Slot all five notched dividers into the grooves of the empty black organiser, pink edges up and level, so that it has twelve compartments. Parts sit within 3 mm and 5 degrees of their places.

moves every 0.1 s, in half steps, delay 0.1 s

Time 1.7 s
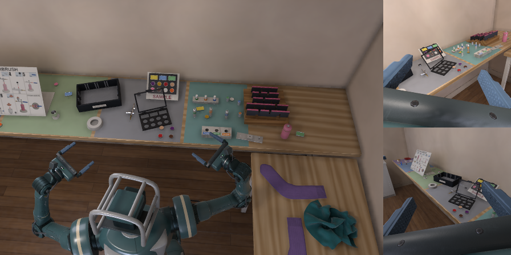C555 R512800444425507566563477574110e560870410 L381811440564506577570536439110e325878377

hold
R500496500 L500496500
R500484500e500484500 L500484500e500484500
R500466500e500466500 L500466500e500466500
R500452500e502452501 L500452500e499452502
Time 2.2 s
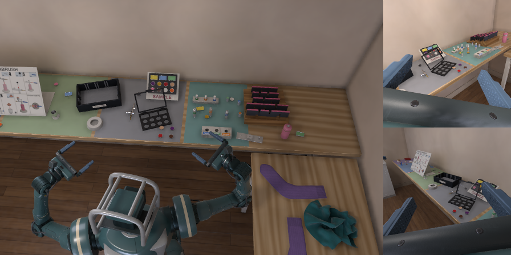C555 R512796444425507566563477574110e560866410 L381808440564506577570536439110e325874377

R500448500e504448500 L500448500e497448503
R500452500e503452499 L500452500e497452503
R500458500e500458500 L500458500e500458500
R500458500e500458500 L500458500e500458500
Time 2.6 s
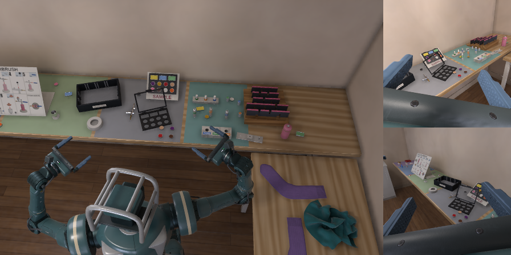C555 R512785444425507566563477574110e561856410 L381797440564506577571536439110e325864378

R500458500e500458500 L500458500e500458500
R500462500e500462500 L500462500e501462498
R500468500e496468500 L500468500e504468495
R500480500e493480501 L500480500e505480493
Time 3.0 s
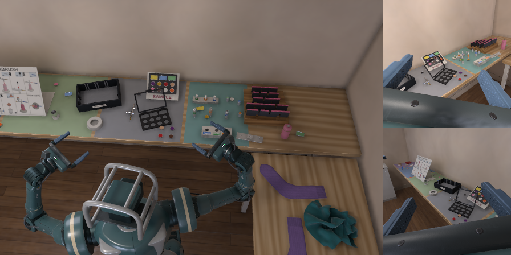C555 R512777444425507566563477574110e560847410 L381789440564506577570536439110e325855378

hold
hold
hold
hold
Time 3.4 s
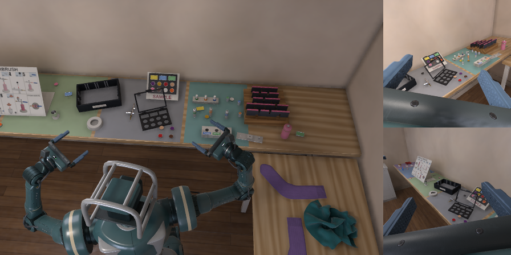C555 R512776444425507566563477574110e560847410 L381788440564506577570536439110e325855377

hold
R496492516 L498506510494504498460
R492482534 L494514524488508497460
R486470555 L490526539481510499460
R481462570 L486534548475512498460
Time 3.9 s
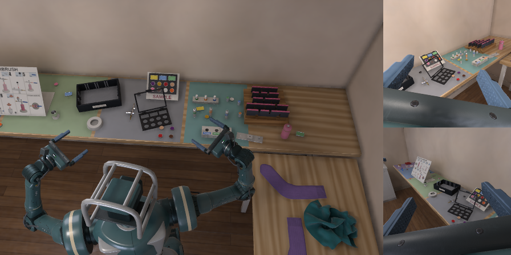C555 R511774449425508566563477574110e562843410 L380790443567510574569531434097e325854378

R481460577 L483544560468514498460
R482460575 L480552568465514501460
R486468559 L479556571464510504460
R492478540 L477558571464506509463e509470541
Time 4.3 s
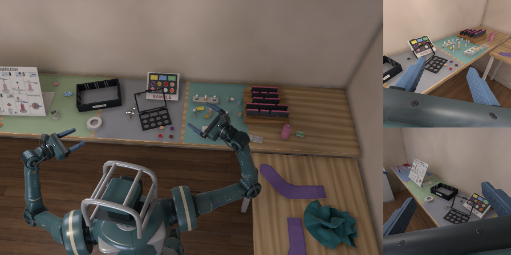C555 R507766465425508566563477574110e567829407 L376800457573526563562514422061e326849385

R496488520 L477560571465500511500e511468541
R500496506 L477564571464496513500e511466541
L474570572465492516500e512466540
L473572573466488518500e515466541
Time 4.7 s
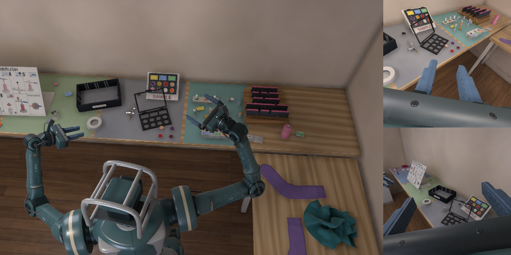C555 R506764469426507566563477574110e568826406 L371813472570548553561498421028e329842393

L472574573469484522500e518466540
L472578573472480525500e522470540
L471578575476474527500
L470576572478472527500
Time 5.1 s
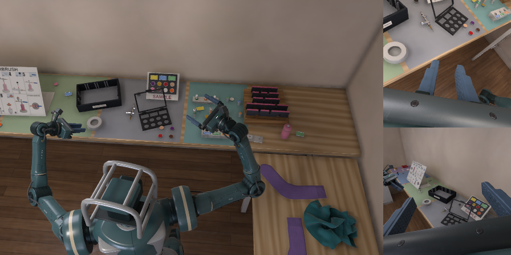C555 R506763469426507566563477574110e568827406 L365830488554570547571492431028e333836402

L473568565483474525500
L478556552489476521500
L484542537493482517500
L488528523495488511500
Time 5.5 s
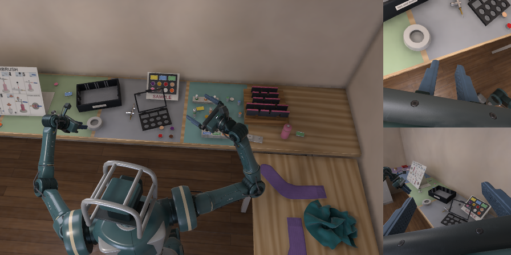C555 R506764469426507566563477574110e568827406 L359843500533582546584497445028e339832408

L495514513
L498504504501498503500
hold
hold
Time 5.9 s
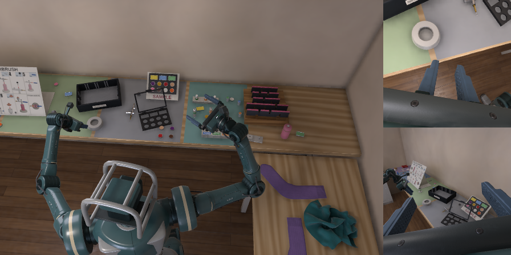C555 R506764469426507566563477574110e568827406 L358846502528584546586500448028e339832409

hold
B503499495
B508496487
B514493478
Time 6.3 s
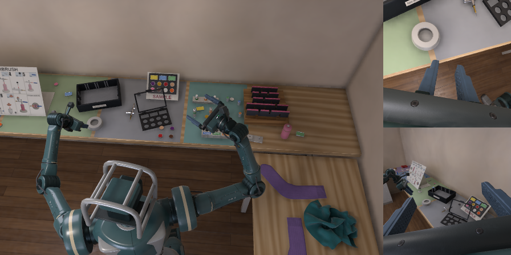C555 R508763469427507568565476573110e569827406 L360845505529584546585500447028e341832412

B520490469
B526488460
B531485452
R501502503 B535482445
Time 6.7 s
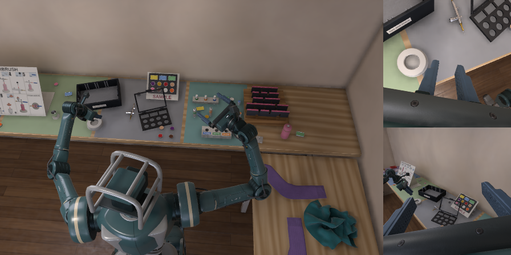C555 R524763472435507575572477565110e577827402 L381846525534584543578500438028e351832434

B540479438
B543478432
B546476426
B548475423
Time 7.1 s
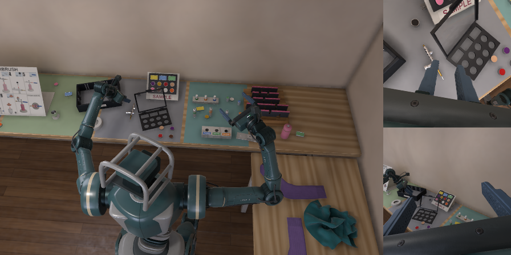C555 R552764474451507587584477549110e590827395 L422846554542584535564500423028e375832471

B550473420
B551472418
B552472417
B552472417
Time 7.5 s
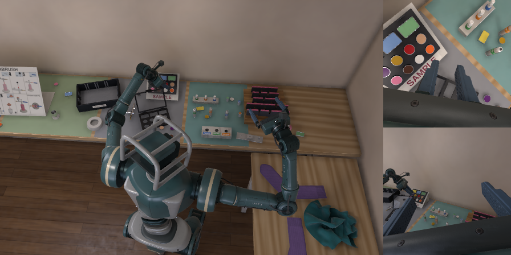C555 R585764468473507596593477528110e604827382 L479846577549584524544500410028e413832508

B551473418
B550473420
B548474424
B545476429
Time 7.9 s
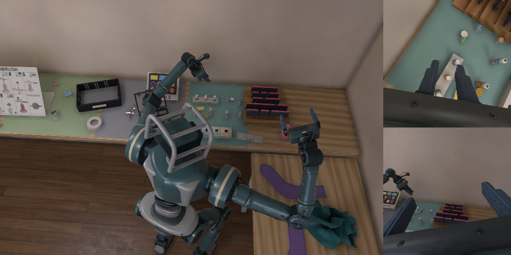C555 R616764455497507600597477505110e614827367 L539846586553584512522500402028e458832534

B541479434
B537481440
B533483447
B529485454
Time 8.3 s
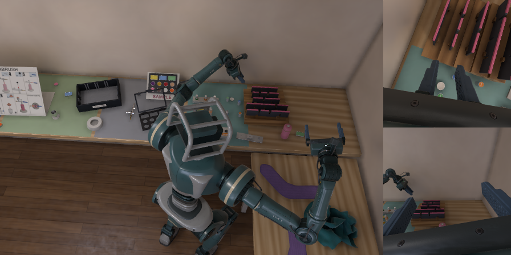C555 R637764440515507599596477487110e619827354 L585846582554584502503500400028e496832547

B524488463
B519492471
B513495480
B507497489
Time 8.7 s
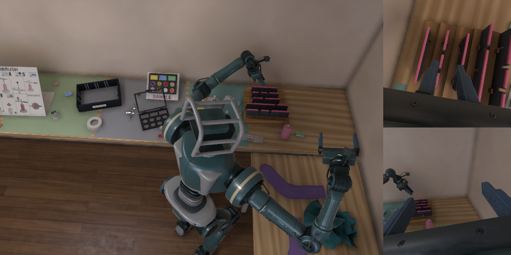C555 R647764431524507597595477478110e620827347 L608846578554584497494500400028e516832551

hold
hold
hold
hold
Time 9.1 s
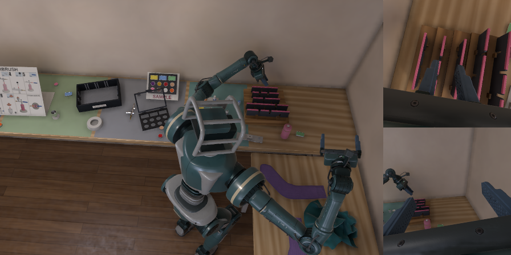C555 R647764430524507597595477478110e620827346 L609846577554584497494500400028e517832551

hold
hold
hold
L502516501
L505534504
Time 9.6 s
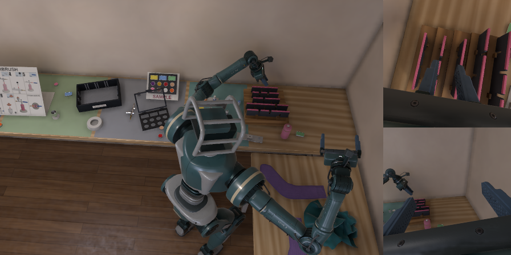C555 R647764430525507597595477478110e620827346 L609847577554584497494500400028e517832551

L510554506501500498500
L512570507503500499500
L512576507
L510572506501500498494
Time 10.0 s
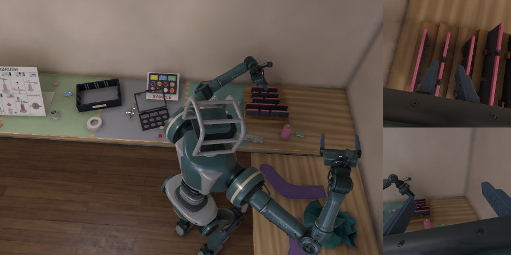C555 R647764430525507597595477478110e620827346 L611860579555584497493501400028e517838549

L505562504501500498500
L501552503502500501496
L501542503
L500534500
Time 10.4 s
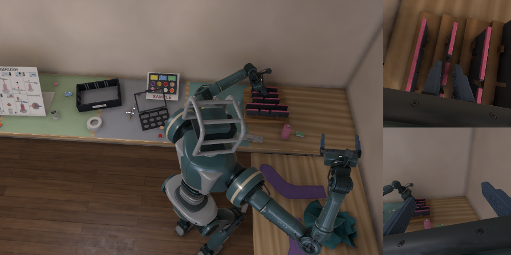C555 R647764430525507597595477478110e620827346 L612872580555584498493502400019e516842547

L500520500
L500504500
hold
L500498500500500500481
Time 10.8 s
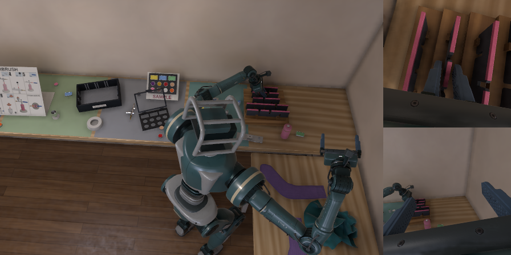C555 R647764430525507597595477478110e620827346 L612874580555584498493502400019e516843547

L500500500
hold
hold
hold
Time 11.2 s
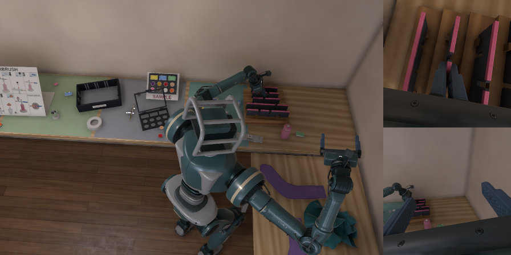C555 R647764430525507597595477478110e620827346 L612874580555584498493502400005e516843547

hold
L500482500
L500460500
L500432500
L498414499
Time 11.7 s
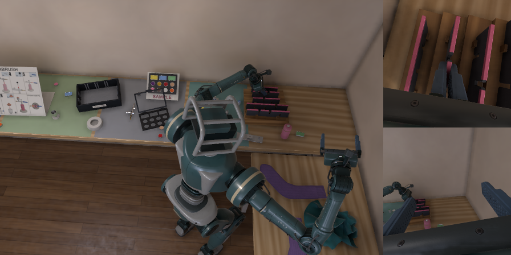C555 R647764430525507597595477478110e620827346 L612869580555584498493502400005e517840548

L499398502
L496394498500498500500e513456505
L477400493500486500500
L453410487499472502500
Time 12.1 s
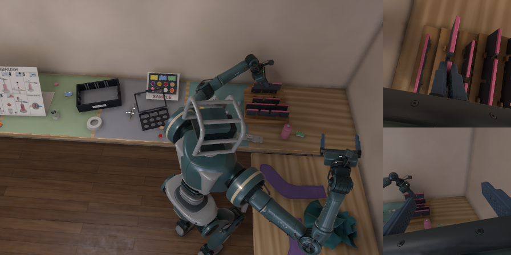C555 R647764430525507597595477478110e620827346 L611847579555584499495502400005e518832550

L427428482498456504500
L412450476498446506500
L401470473498440506500
L397482472498438506500
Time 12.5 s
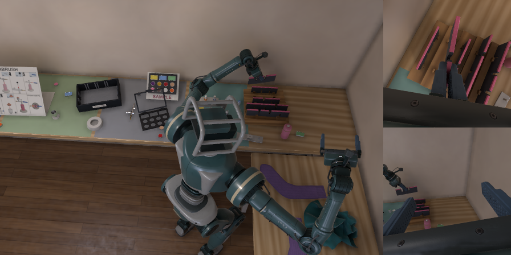C555 R647764430524507597595477478110e620827346 L595834575551584516529501404005e505831555

L399490471498440506500e435496514
L411494474496446505500e437476515
L431498479497458503500e447466512
L452502486497470503500e459470509
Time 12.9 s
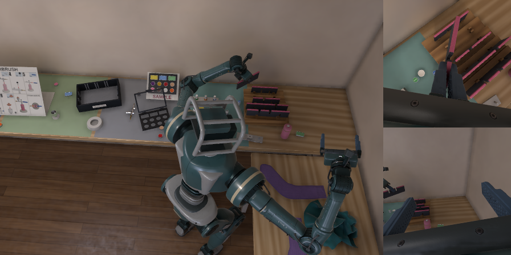C555 R647764430524507597595477478110e620827346 L575831569539586533565500424005e492828558

L475504492497484503500
hold
hold
hold
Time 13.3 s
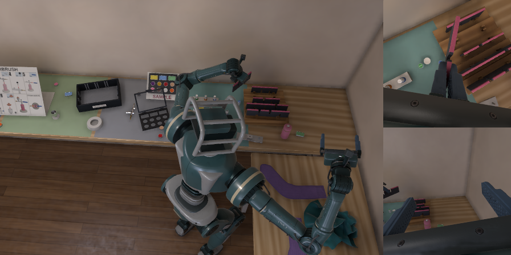C555 R647764430524507597595477478110e620827346 L571832567535587536572500431005e490826558

B500500501
B498503508
B494509521
B490515537
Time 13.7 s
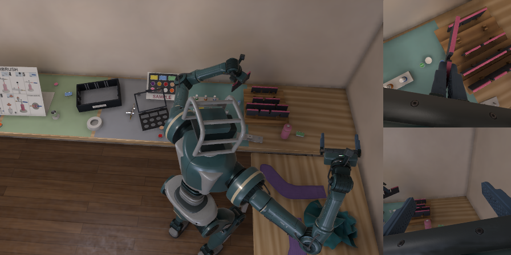C555 R646764434522507597595477480110e621827350 L566832569533587537574500433005e485826558

L495500502501500498500 B487520551
B484524562
B481526569
B480527572
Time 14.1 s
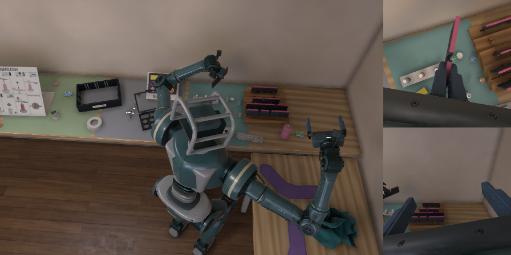C555 R631764460505508600597477497110e622827372 L529832579527586542584500446005e451826554

B480527572
B482526568
B484523561
B487519550
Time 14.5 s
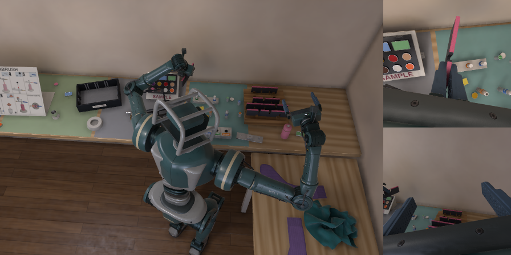C555 R609764485485507599596477517110e618827397 L485832581518586547593500464005e414826541

B490514537
B495508521
B498504510
B500505512
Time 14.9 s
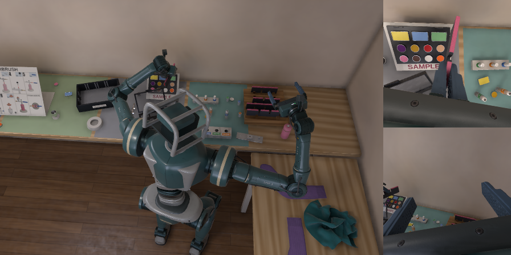C555 R600764493477507597594477524110e615827407 L469832580514586548596500472005e401826534

B499511525
B498519541
B497525553
L497500501 B497529563
